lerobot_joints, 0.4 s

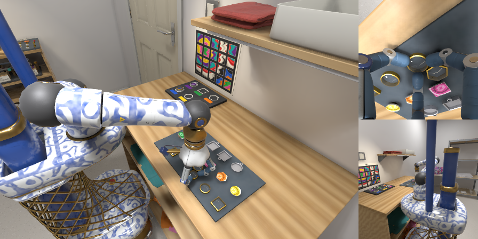R joints -75 -64 -105 95 -64 74 -43, 303 -433 14, 0 -1 -100, 90 43 -1, 27, tips 0 -23 132, 19 10 132, -18 10 132. Torso joints 437. Base. Camera 66 -732 556, 42 66 -63, 84 -55 -2
{"j1.pos": -74.9, "j2.pos": -63.6, "j3.pos": -105.5, "j4.pos": 94.7, "j5.pos": -64.2, "j6.pos": 74.2, "j7.pos": -43.1, "grip.pos": 19, "thumb_x.pos": 0.0, "thumb_y.pos": -22.6, "thumb_z.pos": 132.0, "index_x.pos": 18.6, "index_y.pos": 10.0, "index_z.pos": 132.4, "middle_x.pos": -18.4, "middle_y.pos": 10.0, "middle_z.pos": 132.5, "t1.pos": 437.3, "forward.pos": 0.0, "left.pos": 0.0, "turn_left.pos": 0.0}

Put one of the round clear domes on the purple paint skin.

{"j1.pos": -76.3, "j2.pos": -60.0, "j3.pos": -102.1, "j4.pos": 96.3, "j5.pos": -61.1, "j6.pos": 76.5, "j7.pos": -39.5, "grip.pos": 9, "thumb_x.pos": 0.0, "thumb_y.pos": -16.6, "thumb_z.pos": 129.0, "index_x.pos": 8.7, "index_y.pos": 5.0, "index_z.pos": 126.4, "middle_x.pos": -9.3, "middle_y.pos": 5.0, "middle_z.pos": 126.5, "t1.pos": 437.0, "forward.pos": 0.0, "left.pos": 0.0, "turn_left.pos": 0.0}
